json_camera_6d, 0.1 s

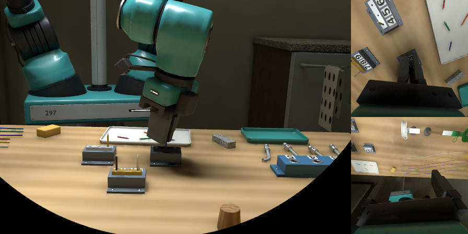R -382 -238 582, -3 97 24, -96 3 -27, 94. L -28 29 682, -24 90 37, 57 -18 80, 8. Camera 1067, 3 -97 -24
{"right": {"position": [-0.382, -0.238, 0.582], "rotation": [0.270, 0.241, -0.932, -0.962, 0.034, -0.270], "gripper": 0.094}, "left": {"position": [-0.028, 0.029, 0.682], "rotation": [-0.788, -0.401, 0.468, 0.568, -0.178, 0.804], "gripper": 0.008}}

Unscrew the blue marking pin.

{"right": {"position": [-0.382, -0.238, 0.582], "rotation": [0.270, 0.241, -0.932, -0.962, 0.034, -0.270], "gripper": 0.094}, "left": {"position": [-0.028, 0.029, 0.681], "rotation": [-0.815, -0.392, 0.426, 0.524, -0.186, 0.831], "gripper": 0.000}}
